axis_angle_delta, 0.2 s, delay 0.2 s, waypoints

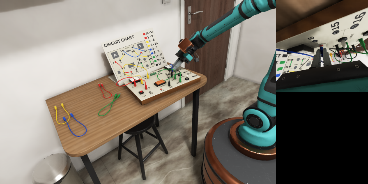R 451 331 821, -8 76 -65, -99 -10 0, 9. Base. Camera -513 671 1298, 85 -8 -52, -18 -97 -15

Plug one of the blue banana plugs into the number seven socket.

position: 0.1 -0.1 -0.7; rotation: 0.70 0.71 -0.03 0.6; gripper: 0.0
base: 0.0 0.0 0.0
